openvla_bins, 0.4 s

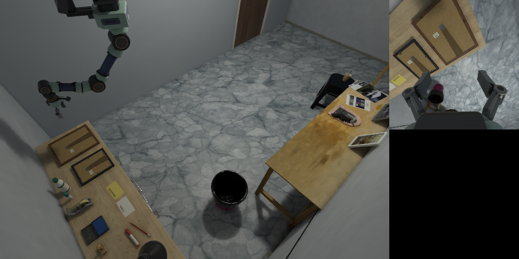R -940 -122 1512, 1 62 79, -18 -77 61, 96. Base. Camera 2248, -1 -62 -79

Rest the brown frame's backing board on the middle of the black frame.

128 130 130 128 128 128 255 128 128 128
